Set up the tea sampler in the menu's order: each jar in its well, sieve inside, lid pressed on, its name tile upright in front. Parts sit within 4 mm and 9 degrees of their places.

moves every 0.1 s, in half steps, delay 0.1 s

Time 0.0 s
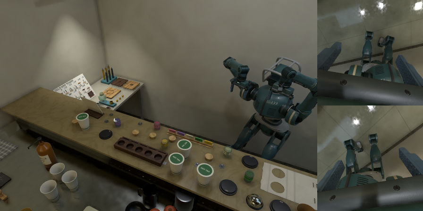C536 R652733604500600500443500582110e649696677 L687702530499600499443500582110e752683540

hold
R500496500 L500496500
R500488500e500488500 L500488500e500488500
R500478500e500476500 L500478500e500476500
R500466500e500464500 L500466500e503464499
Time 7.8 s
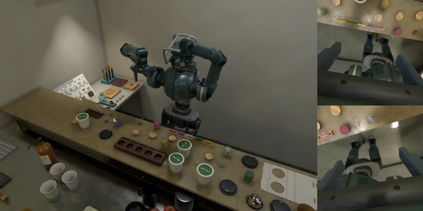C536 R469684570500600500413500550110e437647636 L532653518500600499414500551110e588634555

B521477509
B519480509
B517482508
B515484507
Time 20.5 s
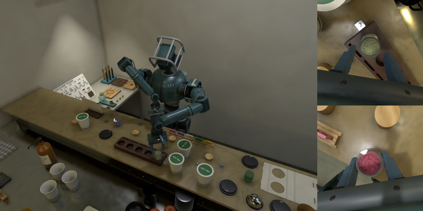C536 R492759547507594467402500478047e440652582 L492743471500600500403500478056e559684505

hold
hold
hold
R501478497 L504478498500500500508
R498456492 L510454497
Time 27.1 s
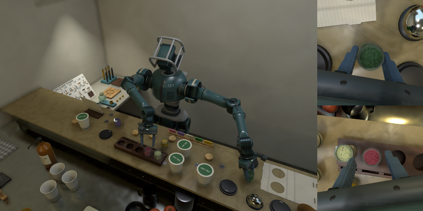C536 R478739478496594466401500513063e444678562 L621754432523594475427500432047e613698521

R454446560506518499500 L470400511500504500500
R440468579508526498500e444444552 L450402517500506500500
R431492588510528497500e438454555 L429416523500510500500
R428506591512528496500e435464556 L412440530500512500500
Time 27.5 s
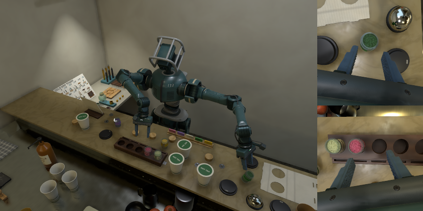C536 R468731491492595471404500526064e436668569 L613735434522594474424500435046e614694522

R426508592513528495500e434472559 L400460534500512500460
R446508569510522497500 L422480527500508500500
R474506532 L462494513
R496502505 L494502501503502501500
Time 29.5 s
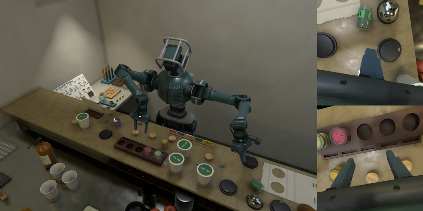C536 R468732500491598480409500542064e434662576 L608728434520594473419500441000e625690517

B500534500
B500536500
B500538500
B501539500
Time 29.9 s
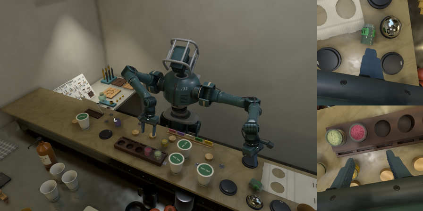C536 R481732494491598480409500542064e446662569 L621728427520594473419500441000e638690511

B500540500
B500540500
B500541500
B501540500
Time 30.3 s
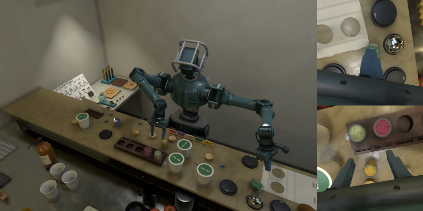C536 R495732486491598480409500542064e461662561 L636728419520594473419500441000e652690503

B501540500
B500539500
B500538500
B500536500
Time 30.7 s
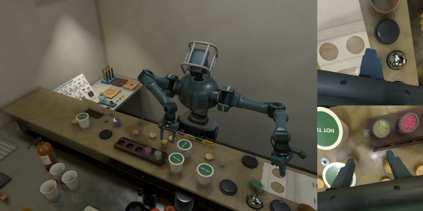C536 R510732478491598480409500542064e476662553 L650728411520594473419500441000e667690495

B501534500
B500532500
B500529500
B500526500
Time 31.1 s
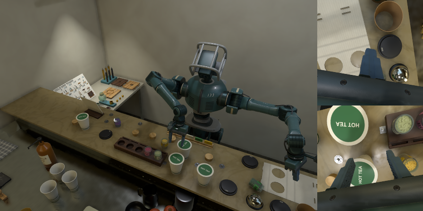C536 R522732471491598480409500542064e488662547 L663728405520594473419500441000e680690488

B501523500
B500520500
B500516500
B500512500
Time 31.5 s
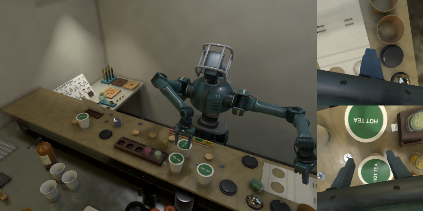C536 R531732467491598480409500542064e497662542 L671728400520594473419500441000e688690484

B500509500
hold
hold
hold
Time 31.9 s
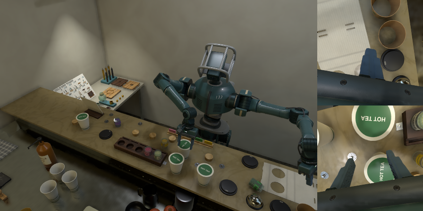C536 R534732466491598480409500542064e501662540 L674728399520594473419500441000e692690482

hold
hold
hold
R498476501 L498478501500500500540
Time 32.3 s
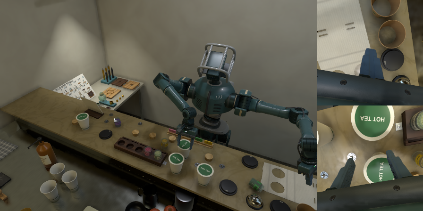C536 R533732466491598480409500542064e500662540 L673728399520594473419500441000e692690482

R490454507500502500500 L495456503504500503540
R465442527502510499500 L476446510511498508540
R440450549504518498500 L460456519519498515540
R420474564504524498500e454482567 L447480523525498518540
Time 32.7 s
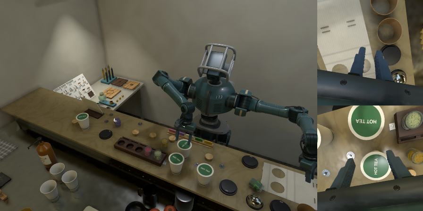C536 R529723469490598481412500547064e499660544 L671720401517596478420500440025e689688481

R412500568505528497500e449490571 L441506526529498521535
R411512571505528497500e447500571 L441520526530496523500
R411514571505528497500e447508572 L441522526530496523500
R409514572505528497500e443522572 L441520526530496523500
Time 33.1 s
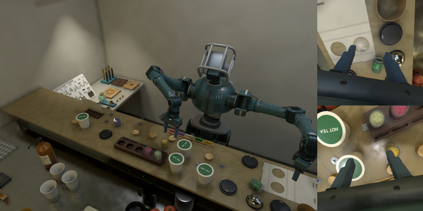C536 R511722483489598486422501563064e488658558 L659721406502600498421500439061e682685476

R407512573505530497500e441534573 L442518528527498522500
R409514572504528495500e440546572 L441518526527498522500
R411514571503528496500e447550572 L441518526528496524500
R410514569503528496500e452556572 L441518526528496524500
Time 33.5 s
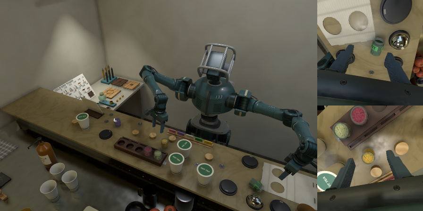C536 R492725498490599490436501577064e476664574 L646725411486597518422500437064e677687472

R409512572505528497500e460558570 L443516525528496524500
R409512572505528497500e471550569 L443518525528498524500
R411512571503528496500e481542568 L443522525527498522500
R412512568503528496500e484546565 L454538520521498518500
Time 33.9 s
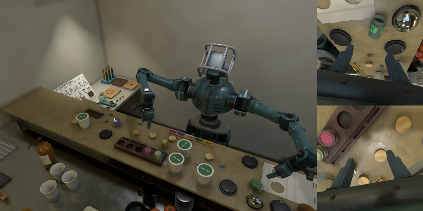C536 R473728513491599495453500588064e468676589 L634728417469588537423500436064e672690469

R411512571503528496500e486554559 L467554515516498514500
R411512571503528496500 L483552507509498509500
R411514571503528496500 L495540503
R411512571502528495500 L500520500
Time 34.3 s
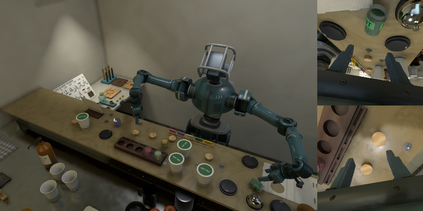C536 R454730528493600497472501596064e465686602 L628738419461581545424500435064e670697467

R411512571502528495500
R413512570502528495500
R412514568503528496500
R412514568501528497500
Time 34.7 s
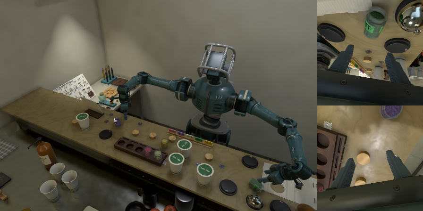C536 R435733542497600499492500600064e465693610 L628740419461581545424500435064e671698467

R415516567501528497500
R430534557501524497500
R449552540501516497500
R471554522500508500500
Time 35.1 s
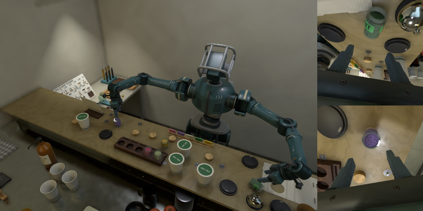C536 R419738555500600500510500599064e465697613 L628740419461581544424500435064e671698467

R489540506
R499520498
R502506499500500500500
R500500500
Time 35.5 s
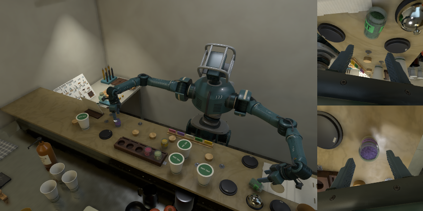C536 R417745557500600500512500599064e465700614 L628740419461581544424500435064e671698467

hold
L500504500
L498522501
L497544504500502500500
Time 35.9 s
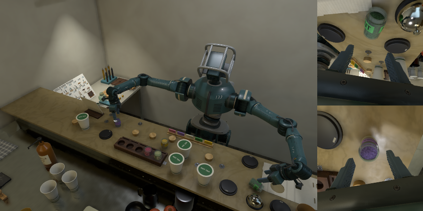C536 R417745557500600500512500599064e465700614 L628740419461581544424500435064e671698467

L496554502
L498554501
L498548501
L500544500
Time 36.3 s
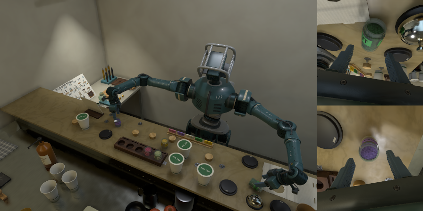C536 R417745557500600500512500599064e465699614 L628751420462581545424500435064e671702467

L500542500
L500542500
L500536500
L500530500
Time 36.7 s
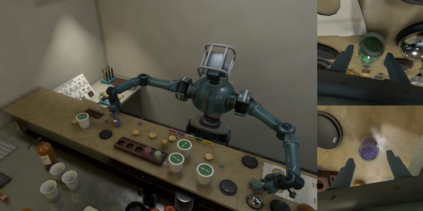C536 R417745557500600500512500599064e465699614 L628760420462581545424500435064e671705467

L500518500
hold
hold
L500498500500500500474
hold
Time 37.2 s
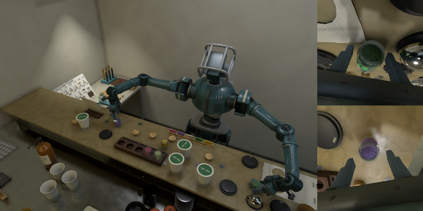C536 R417745557500600500512500599064e465699614 L628763420462581545424500435064e670707466

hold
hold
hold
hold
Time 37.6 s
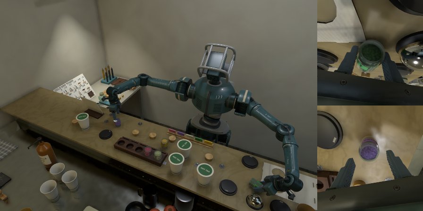C536 R417745557500600500512500599064e465699614 L628763420462581545424500435047e670707466

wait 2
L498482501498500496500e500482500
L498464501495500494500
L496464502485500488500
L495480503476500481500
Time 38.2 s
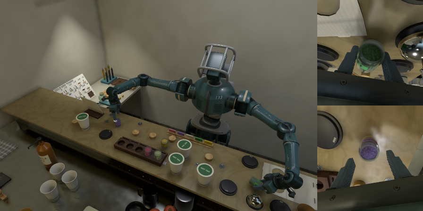C536 R417745557500600500512500599064e465700614 L627758420464583542424500435047e671704467

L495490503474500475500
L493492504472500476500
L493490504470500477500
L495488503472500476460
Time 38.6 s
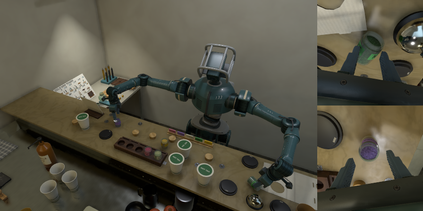C536 R416745557500600500512500599064e465700614 L626756421479595525424500435038e677699470

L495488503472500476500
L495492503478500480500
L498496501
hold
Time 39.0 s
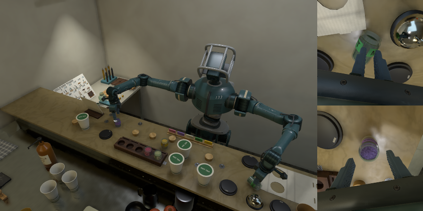C536 R416745557500600500512500599064e465700614 L625754421494600507424500435012e680695472

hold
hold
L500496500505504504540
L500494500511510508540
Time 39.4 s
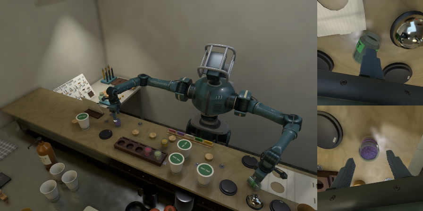C536 R417745557500600500512500599064e465700614 L625754421494599508424500435000e679695472

L501492502515514512540
L501492502519516515540
L501488502522518516540
L502488504522518516540
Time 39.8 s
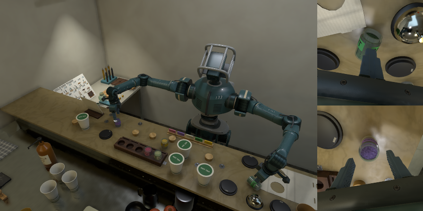C536 R417745557500600500512500599064e465700614 L625752421486597520418500443002e678696471

L502488504522518516540
L501490502520516512540
L503492501515512508539
L501494502512508505500
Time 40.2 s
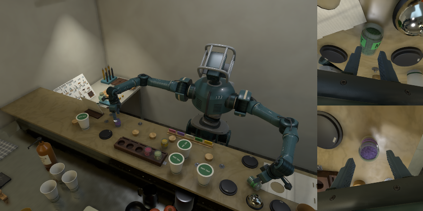C536 R417745557500600500512500599064e465700614 L626750422481591537411500454038e673697468

L501496502506504503500
hold
hold
hold
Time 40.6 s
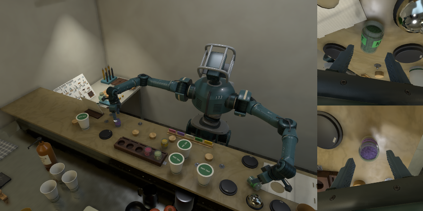C536 R417745557500600500512500599064e465700614 L626749422480589541410499456064e671698467

L502516499
L500532500500498500500
L501544502
L500544500
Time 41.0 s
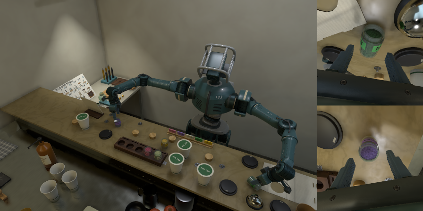C536 R417745557500600500512500599064e465700614 L626753422479589540410499456064e671699467

L500542500
L500538500
L500534500
L500526500
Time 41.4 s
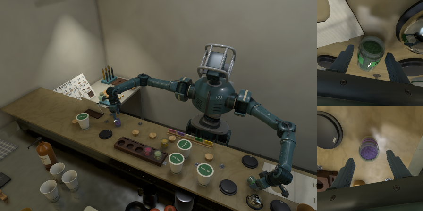C536 R417745557500600500512500599064e465700614 L626762422479589541410500456064e671703467

L500514500
hold
hold
L500500500500500500474
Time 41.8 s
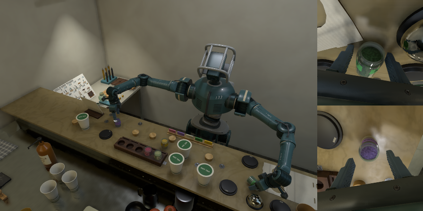C536 R417745557500600500512500599064e465700614 L626764422479589540410499456064e671704467

hold
hold
hold
hold
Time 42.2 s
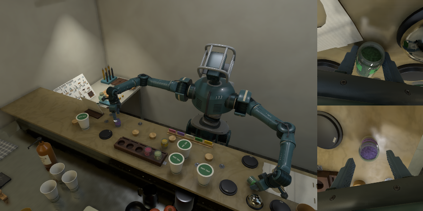C536 R417745557500600500512500599064e465700614 L626764422479589540410499456047e671704467

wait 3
L498478501
L498456501498500496500
L497450504487500493500e521466514
L499460507477500490500
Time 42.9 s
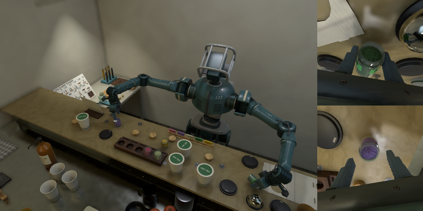C536 R417745557500600500512500599064e465700614 L626759422481590539410500456047e671702467

L500476509469500484500
L498490510468500483500
L496498509468500483500
L497498508467500484500
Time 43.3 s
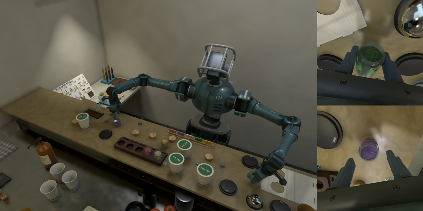C536 R417745557500600500512500599064e465700614 L625755424491598519410500456047e678697471

L498496510467500484500
L498496510467500484500
L498496510467500484500
L497494508467500484500
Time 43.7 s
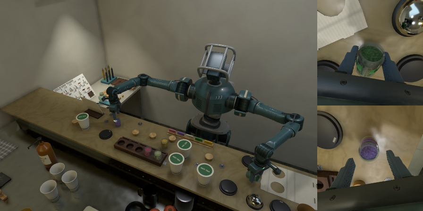C536 R417745557500600500512500599064e465700614 L625754426503600494411500455047e683695474

L497494508467500484500
L497492508467500484500e503484505
L498492510466500482500e496488500
L498490510466500482500e492490497
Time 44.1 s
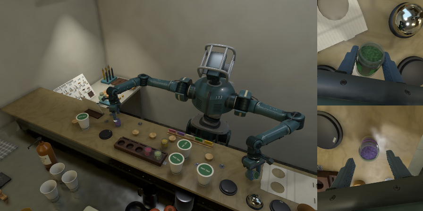C536 R417745557500600500512500599064e465700614 L624753428515594470411500455047e684693476

L497492511467500484500
L497490511467500484500
L497490511466500482500
L498490510467500481500
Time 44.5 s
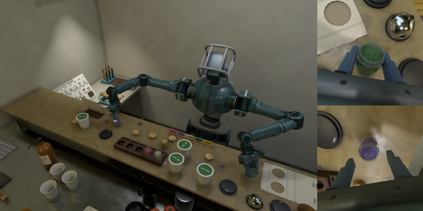C536 R417745557500600500512500599064e465700614 L624751430526582448411500455047e682692475

L497490511467500484500
L497488511467500484500
L497486511466500482500
L497490511468500483500
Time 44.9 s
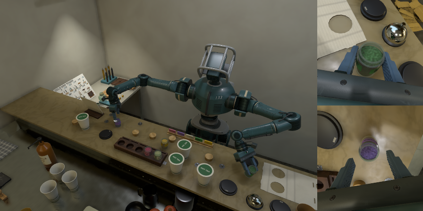C536 R417745557500600500512500599064e465700614 L623748432535563430411500455047e677690471

L497512511472502485500
L497532508479502490500
L498540505488500495500
L499536503
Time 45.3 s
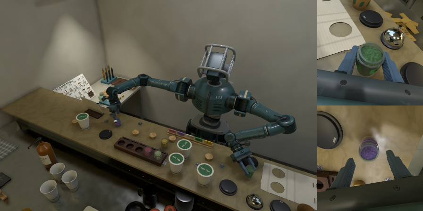C536 R417745557500600500512500599064e465700614 L622752434539546420410500456047e668692467

L501528502
L500520500
L500510500
hold
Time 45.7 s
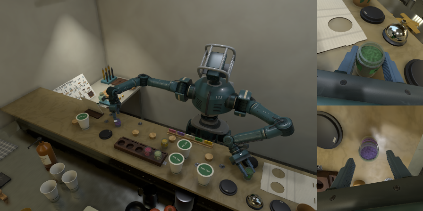C536 R417745557500600500512500599064e465700614 L622756434540545420410500455047e665695465

hold
L502506499502500499517
L502502499
hold
L500492500
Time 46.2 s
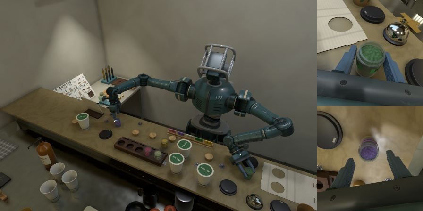C536 R417745557500600500512500599064e465700614 L622757434540545420410500456057e665695465

L498474501501500502500
L500456500504500503500
L500454500515500508500
L500462500527502513500
